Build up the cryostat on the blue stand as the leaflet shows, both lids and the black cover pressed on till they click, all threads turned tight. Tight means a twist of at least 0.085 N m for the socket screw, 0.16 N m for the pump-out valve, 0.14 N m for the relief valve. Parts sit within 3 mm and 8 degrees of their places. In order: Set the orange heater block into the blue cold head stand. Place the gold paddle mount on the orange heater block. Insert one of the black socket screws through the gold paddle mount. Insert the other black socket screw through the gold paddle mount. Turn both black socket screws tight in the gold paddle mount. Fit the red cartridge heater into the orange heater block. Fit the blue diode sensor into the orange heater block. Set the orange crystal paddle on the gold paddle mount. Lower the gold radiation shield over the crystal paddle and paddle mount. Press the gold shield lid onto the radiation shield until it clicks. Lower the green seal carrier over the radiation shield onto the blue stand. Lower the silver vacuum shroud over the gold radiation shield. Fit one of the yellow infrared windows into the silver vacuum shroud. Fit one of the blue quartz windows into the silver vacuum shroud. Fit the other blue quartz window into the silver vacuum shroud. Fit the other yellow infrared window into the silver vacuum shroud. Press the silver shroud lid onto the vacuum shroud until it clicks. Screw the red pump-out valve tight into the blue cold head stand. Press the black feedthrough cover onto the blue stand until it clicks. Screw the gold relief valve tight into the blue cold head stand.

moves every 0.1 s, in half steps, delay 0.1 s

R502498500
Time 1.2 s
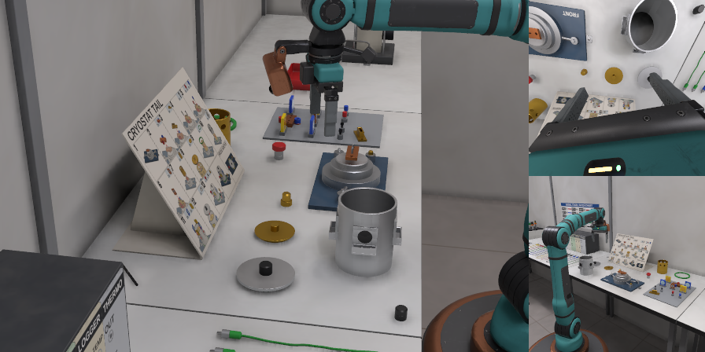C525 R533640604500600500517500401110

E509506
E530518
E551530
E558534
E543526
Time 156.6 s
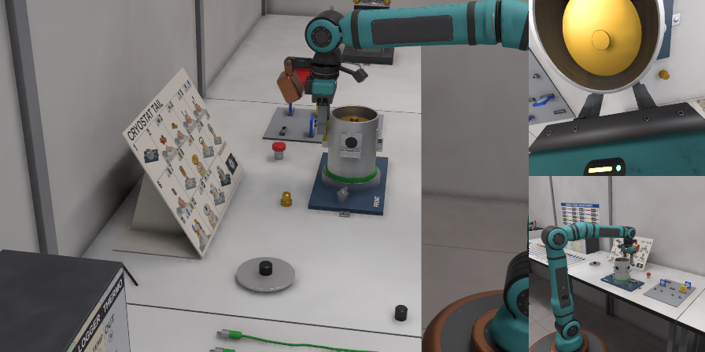C525 R539670673500600500482500402050

R485454541500502502500
R477474572
R471494603
R471508622500502500508
R475516633
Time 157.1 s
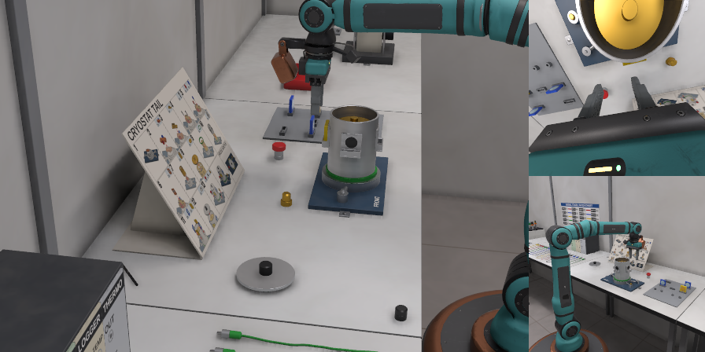C525 R535663685499600500481500402050

R480518636
R487520637
R491520637
R493522636
R495522636
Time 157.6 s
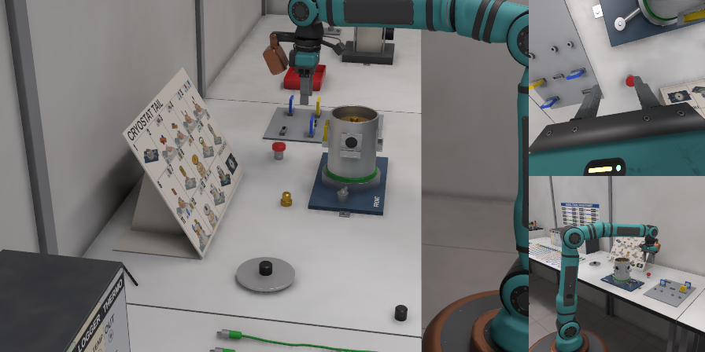C525 R531667714500600500480499402058

R495522636
R495522636
R495522636
R495522638
R495522638
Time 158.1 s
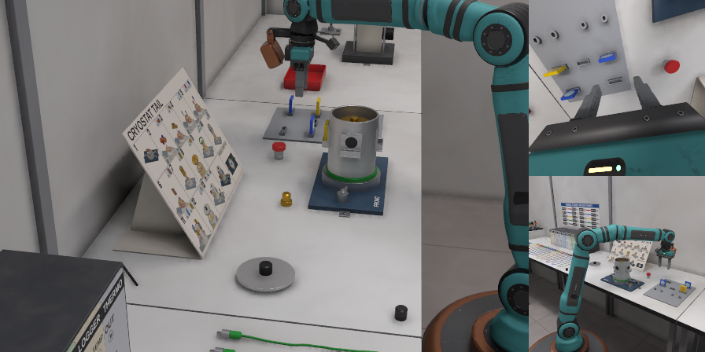C525 R529672743500600500480500402058

R495520638
R495520636502498500500
R494518632
R495524615
R496532593
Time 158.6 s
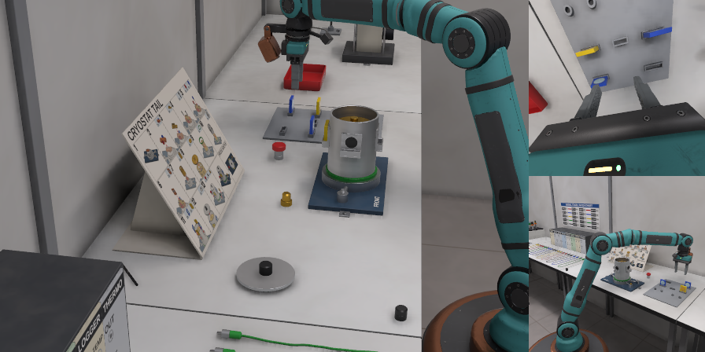C525 R528677772500600500481500402058

R499542559
R501544528
R502532508
hold
hold
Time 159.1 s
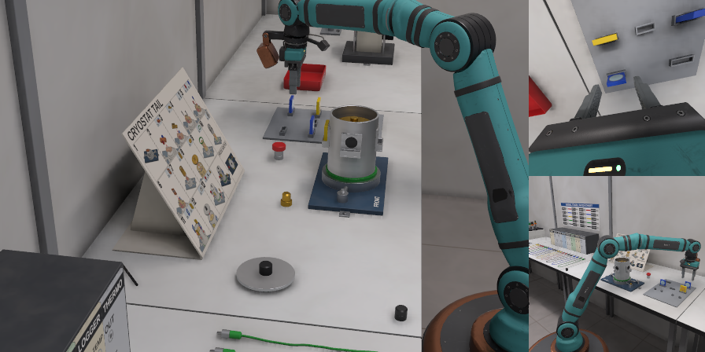C525 R527686782500600500481500402058

R502498500
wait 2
R502514502
R501530504
R499544504
R498546502
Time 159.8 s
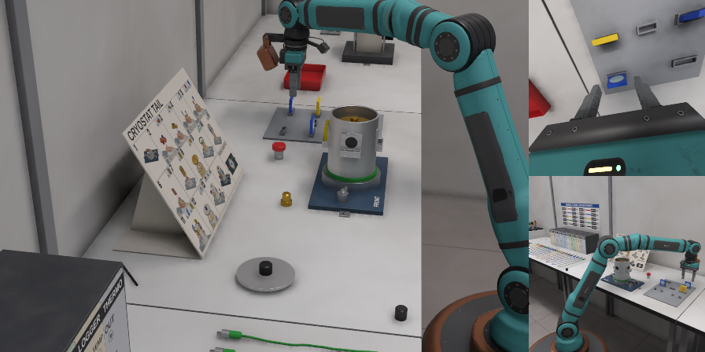C525 R527688783500600500481500402058

R502544500
R502540500
R504526499
hold
hold
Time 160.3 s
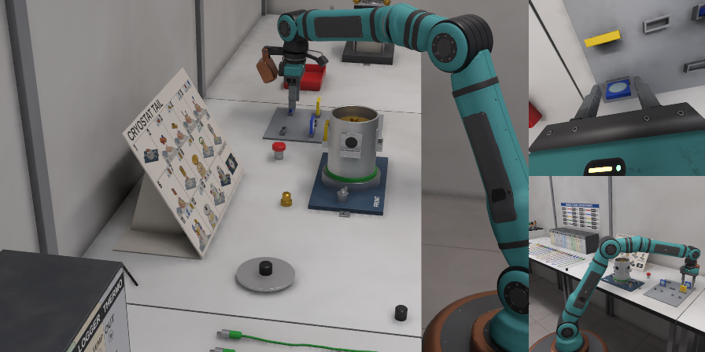C525 R527697783500600500481500402058

R502496498
hold
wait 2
R502496500500500500460
R502496500500500500460
R502496498500500500460
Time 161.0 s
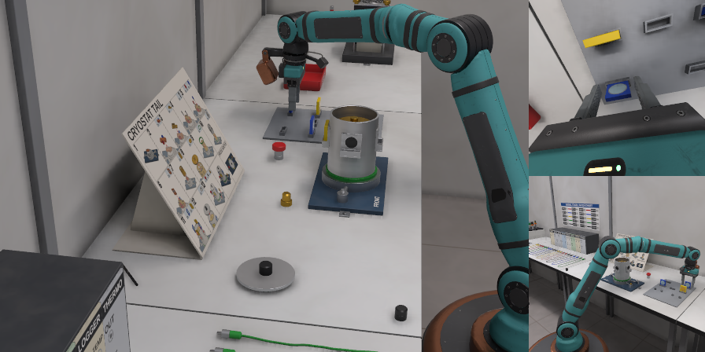C525 R527698783500600500481500402054

R502498498500500500490
R502498498500500500490
R502498500500500500490
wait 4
R502478498
R503458493
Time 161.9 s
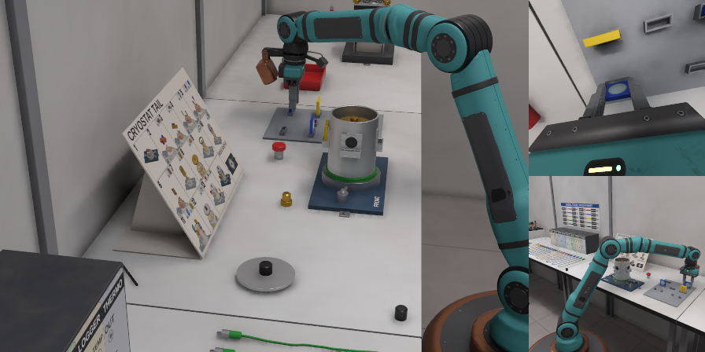C525 R527698783500600500481500402039

R506438476500506500500
R510430455500512500500
R513426424500522500500
R517428400500530500500
R519432382500536500500
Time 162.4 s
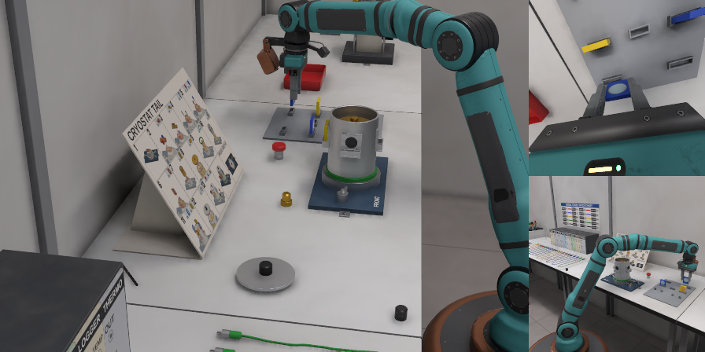C525 R528687777500600500475500403039

R521434378500538500500
R521436377500538500500
R521436378499538498500
R520436376497538499500
R522436377497538499500
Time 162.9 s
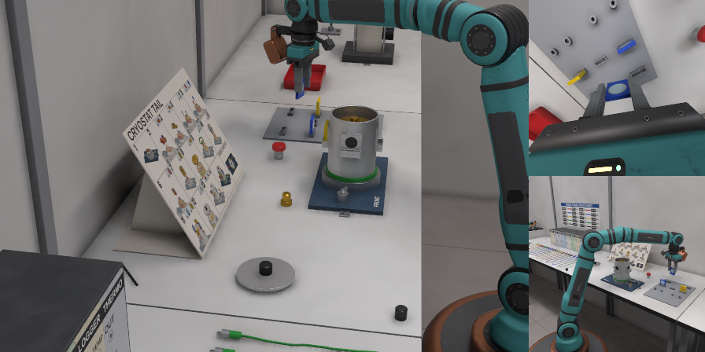C525 R531674753501600501450501413039

R522436376498538501500
R523436376500538500500
R521438374499538498500
R522440374499540499500
R522444374499540499500
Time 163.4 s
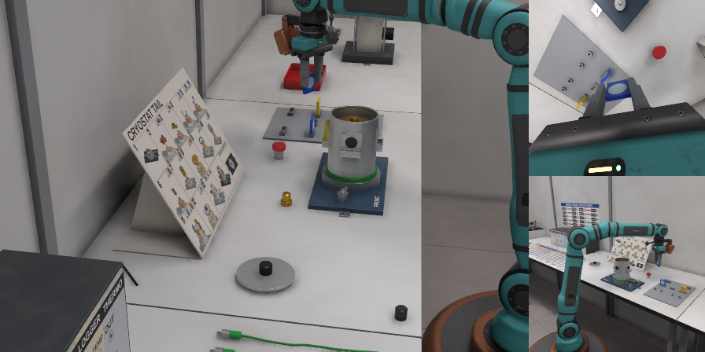C525 R536661727501600500428501430039

R523446372498540499500
R522448371498540499500
R524452371498542499500
R524456368497542498500
R525460367496542498500
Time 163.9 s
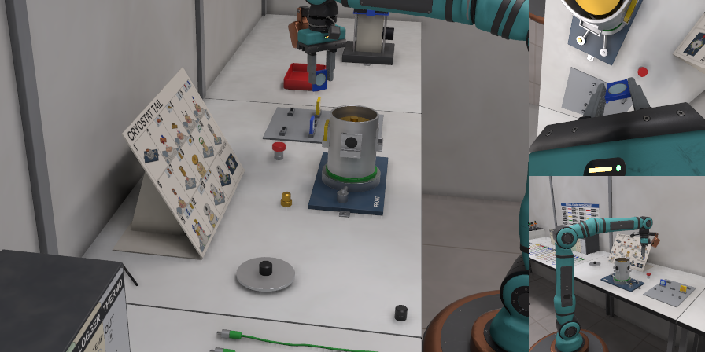C525 R540651700502600499411501455039

R526468365494542498500
R526476365494544498500
R528486362494544498500
R531496363494544499500
R533510376496544499500
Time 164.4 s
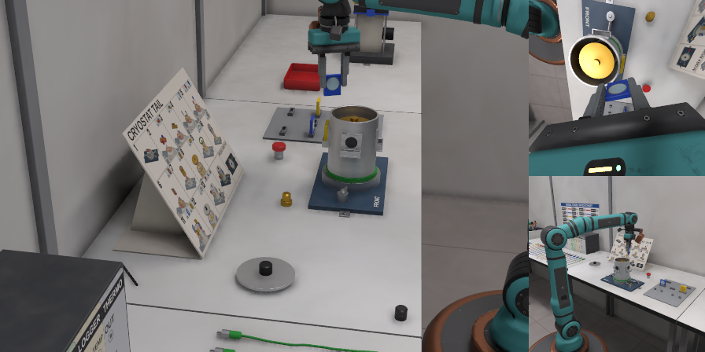C525 R545645672503600496401502485039

R536528395498544500500
R538552427506538502500
R534570455510532502500
R526578479510520503500
R515576494506512501500
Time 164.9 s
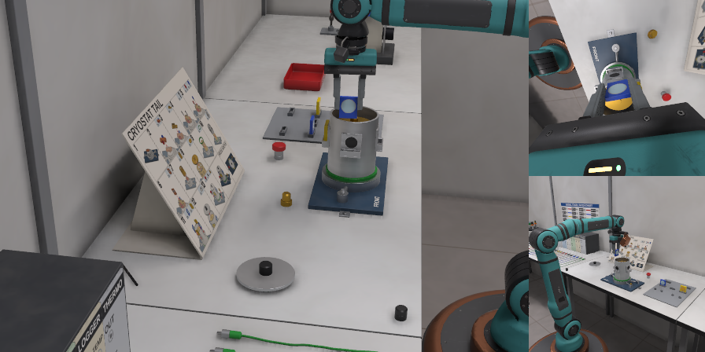C525 R552652652501600497401501514039

R508568501
R504556501
R502534500
R502514500
hold
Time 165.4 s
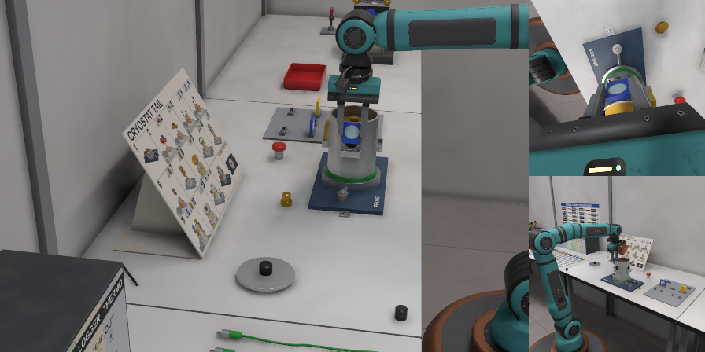C525 R554666651500600499402501519039

hold
hold
R502508502
R503516505500498502500
R501522506
R501518504
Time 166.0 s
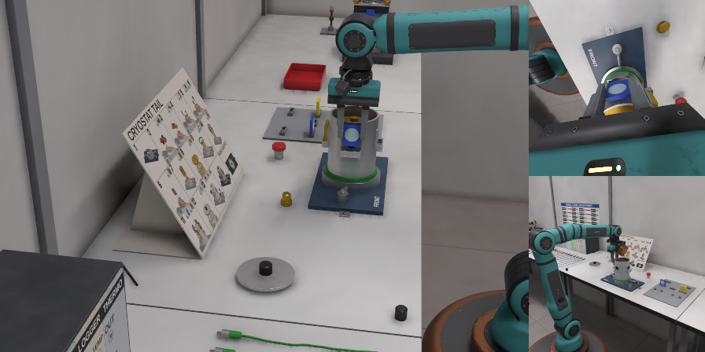C525 R554668651500600499402500519039

R502516500
R502516500
R502516500
R502516500
hold
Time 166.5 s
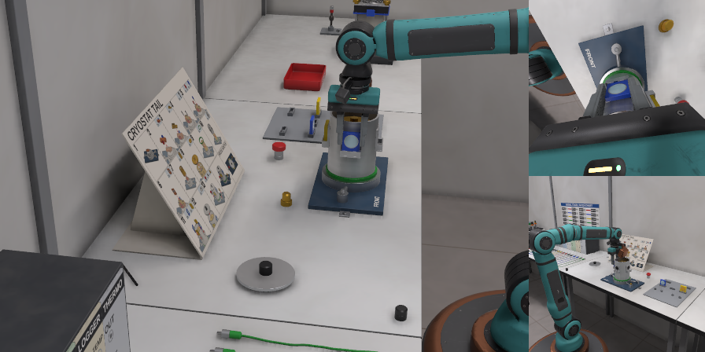C525 R554672652500600500402500519039

hold
hold
R502500500498500500511
hold
hold
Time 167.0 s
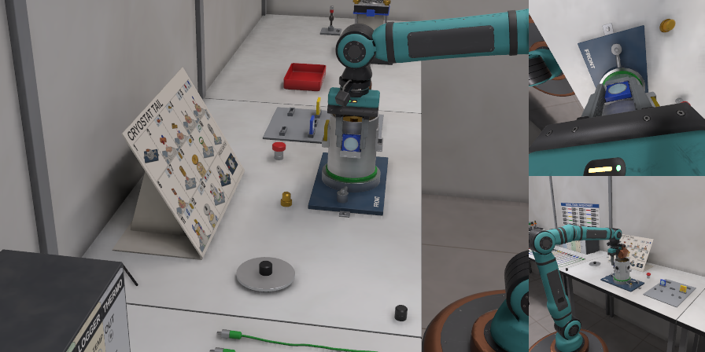C525 R554673652500600499402500519050

hold
R502498500
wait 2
R502476500
R502452500
R504422499497498496500
R504406501495494493500
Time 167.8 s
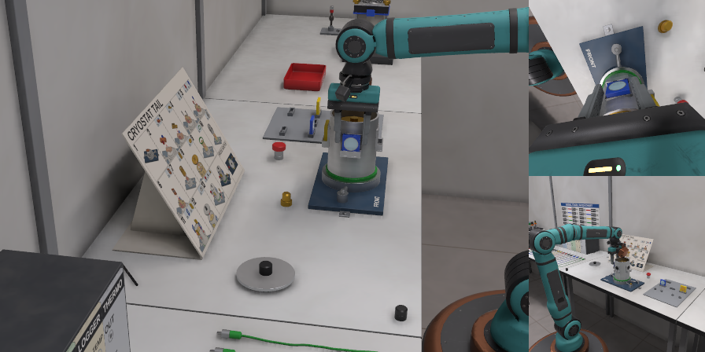C525 R554669652500600499402500519050

R501408516492484491500
R494422538490472492500
R487442573493456495500
R479458605496446498508
R476478627500438502500
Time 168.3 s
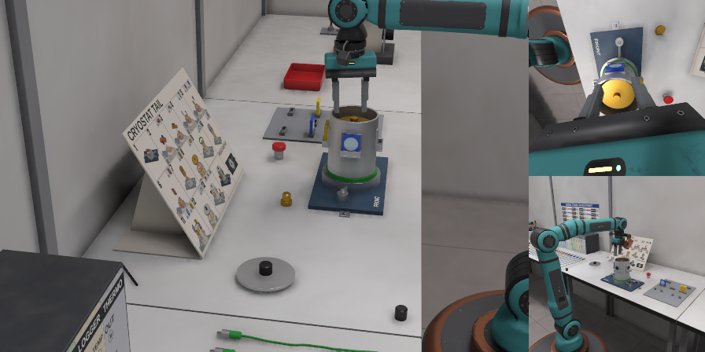C525 R552653659505600494400505500051

R476494637502436504500
R479512641503434504500
R482524642503434503500
R483534640505434504500
R483542637505434504500
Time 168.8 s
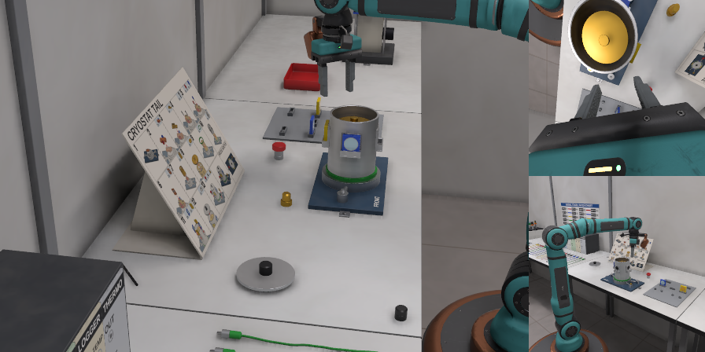C525 R547654688505600497411503455058

R484550634503436506500
R484556631501436506500
R483560628500438506500
R485562627501438504500
R484564626501438504500
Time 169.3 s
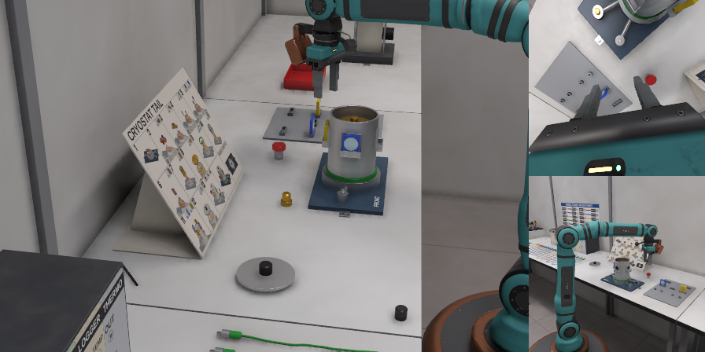C525 R543665716502600499441501420058

R486564623501438504500
R488568611500444504500
R492568591501454502500
R495566559501470502500
R498558532502484501500
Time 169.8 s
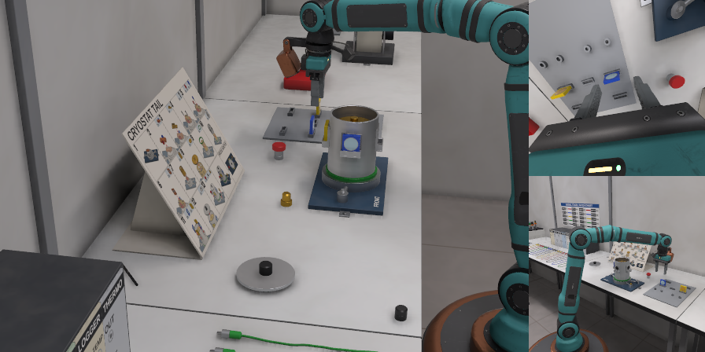C525 R540679740500600499477499403058

R502538510
hold
R502502500500500500500
hold
hold
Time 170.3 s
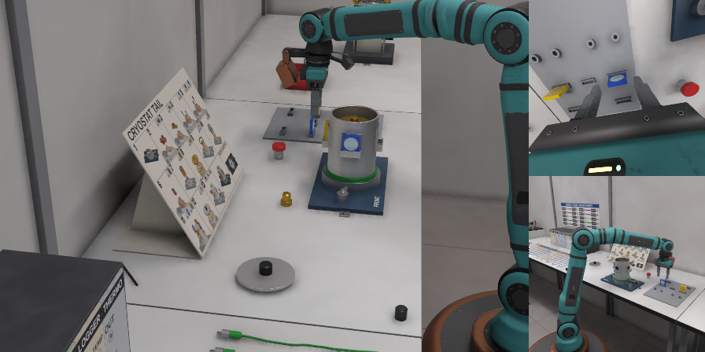C525 R540686742500600500481500402058

hold
R502514500
R500530500
R500544500
R500546500
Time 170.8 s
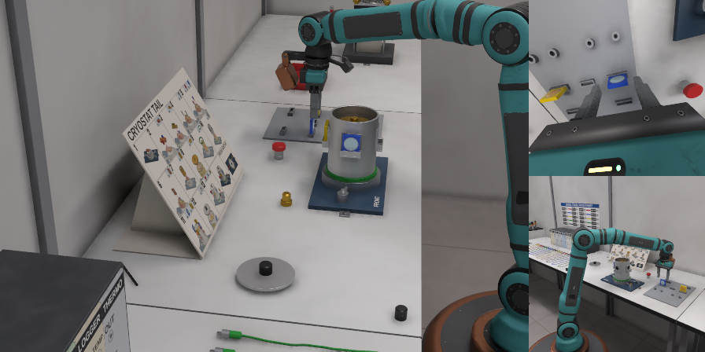C525 R540689742500600500481500402058

R502544498
R502540500
R502526498
R502512500
hold
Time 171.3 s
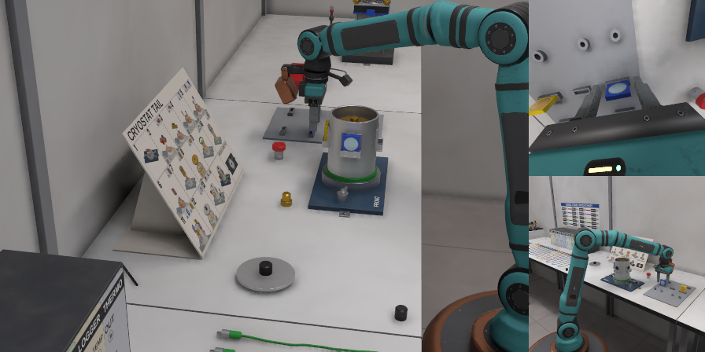C525 R540698743500600500481500402058

hold
R502498498500500500460
R502498498500500500460
R502498498502500500460
R502496500502500500490
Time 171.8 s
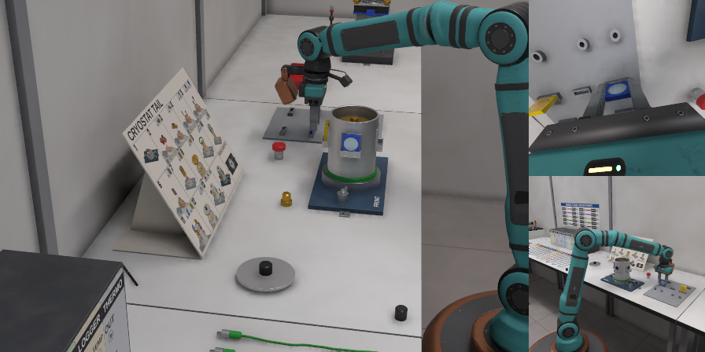C525 R540698742500600500481500402039

R502498500500500500490
R502498500500500500490
hold
hold
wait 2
R502476498
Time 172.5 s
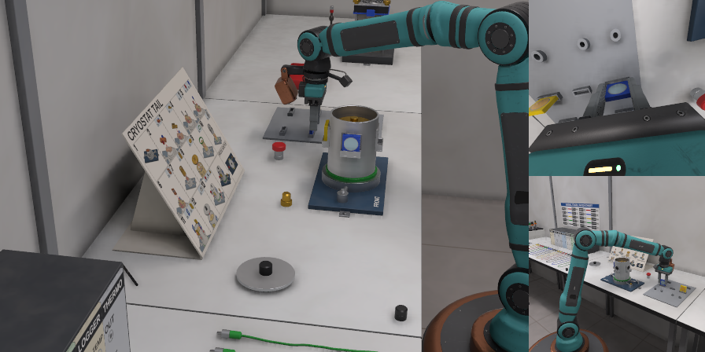C525 R540698743500600500481500402039

R503454495500496500500
R509436482500486502500
R514436467500472502500
R525442443500452500500
R531448424500436500500
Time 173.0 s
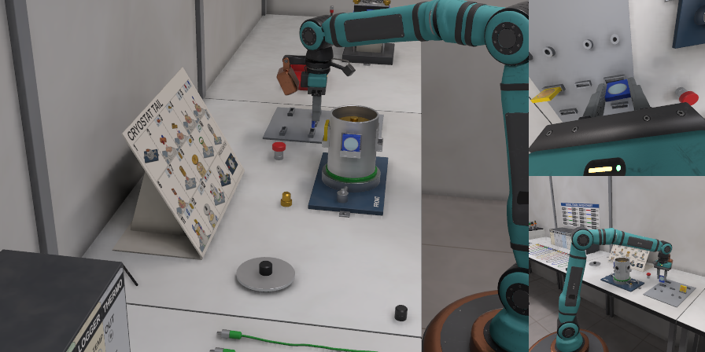C525 R541689739500600500491500400039

R535448410500426500500
R539444402498424500500
R541440399498422500500
R539438399498422499500
R539436399500422500500
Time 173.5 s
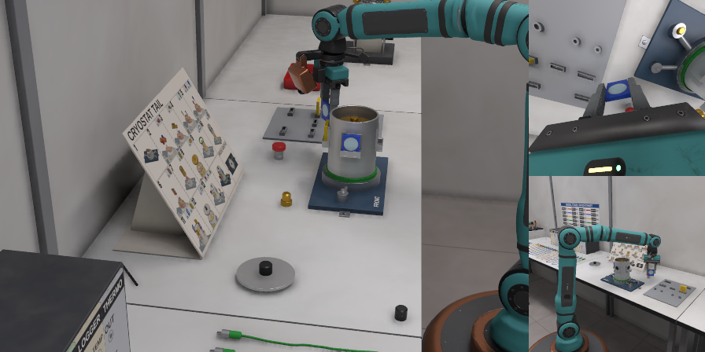C525 R548678721500600500543500410039

R540436399498422499500
R539434400498422499500
R539432403499422499500
R535432410500426500500
R532436417500432500500
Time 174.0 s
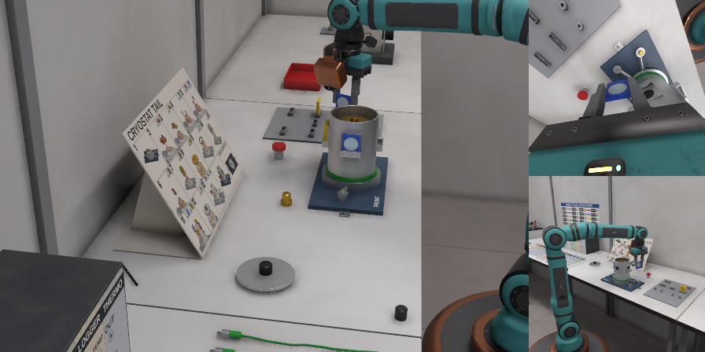C525 R556665700500600500585500448039

R526452431499444498500
R521474448499456498500
R514506466499472498500
R508534482
R505548493500494500500
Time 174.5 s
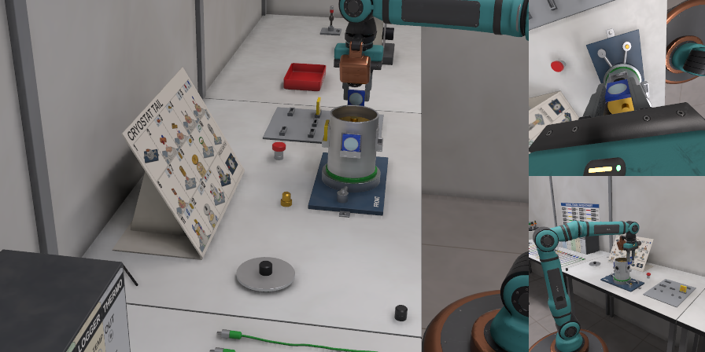C525 R560659688501600500598499480039

R504550497
R502532500
hold
R502502500
hold
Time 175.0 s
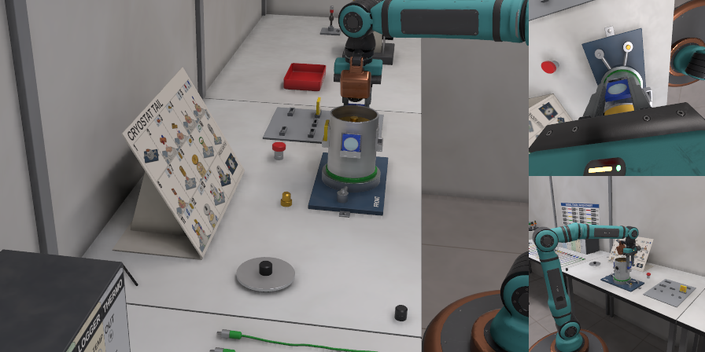C525 R560667688501600500598499482039

hold
R501506496
R501516494502502500500
R501520494
R501520496
R504516497
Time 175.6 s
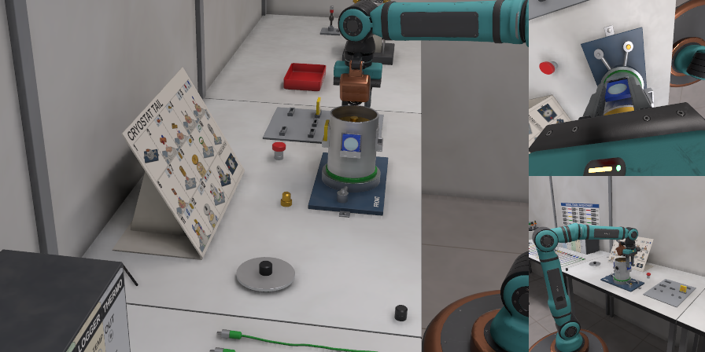C525 R560669687501600501598499481039

R502516498
R502516498
R502516500
R502510500
hold
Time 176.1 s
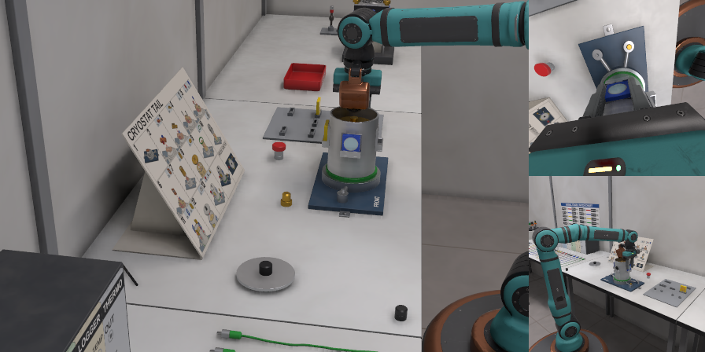C525 R560673687501600501598499481039

hold
R502502500500500500511
hold
hold
hold
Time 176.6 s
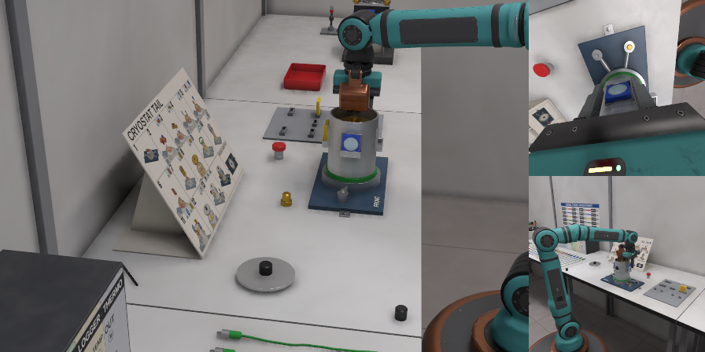C525 R560674687501600501598499481050

hold
hold
hold
hold
hold
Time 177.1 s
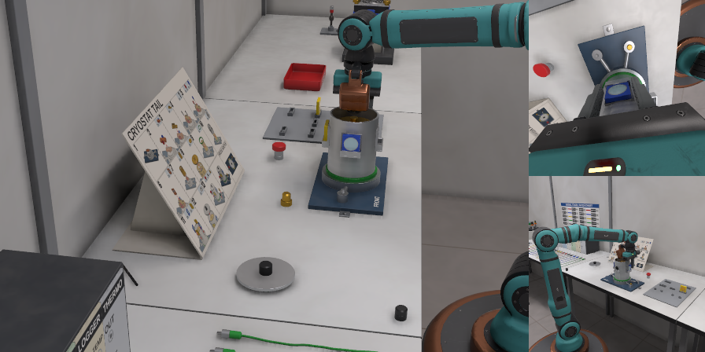C525 R560674687501600501598499481050

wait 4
R502478498
R502458500
R503440504
R502440512500506500500
R498456531500516500500
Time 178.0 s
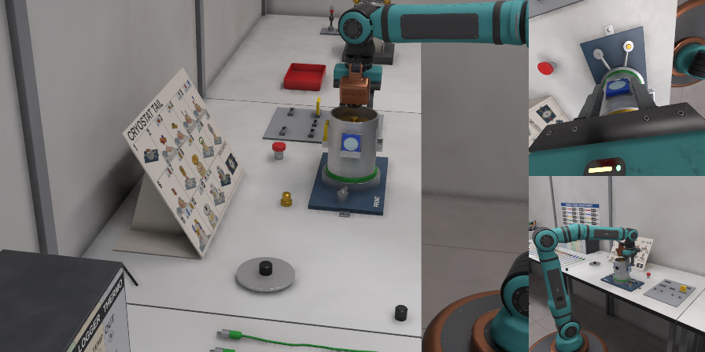C525 R560669687501600501598499481050

R493480556500530500500
R489506587500544500500
R486524609500554500508
R486530625501560502500
R484530632501564502500
